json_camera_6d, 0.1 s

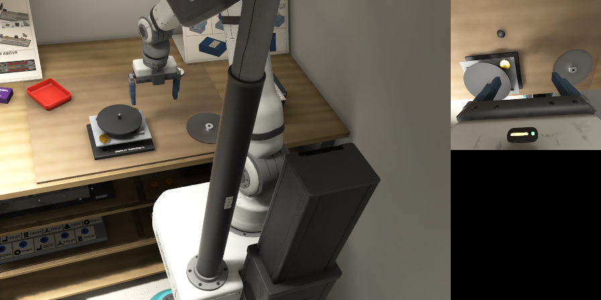R -201 -150 1325, -12 70 71, 93 -17 33, 110. Base. Camera 981, 13 -70 -70
{"arm": {"position": [-0.201, -0.150, 1.325], "rotation": [-0.347, -0.698, 0.627, 0.930, -0.169, 0.326], "gripper": 0.110}, "base": [0.000, 0.000, 0.000]}

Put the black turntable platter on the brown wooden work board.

{"arm": {"position": [-0.249, -0.153, 1.312], "rotation": [-0.347, -0.697, 0.627, 0.929, -0.166, 0.330], "gripper": 0.110}, "base": [0.000, 0.000, 0.000]}
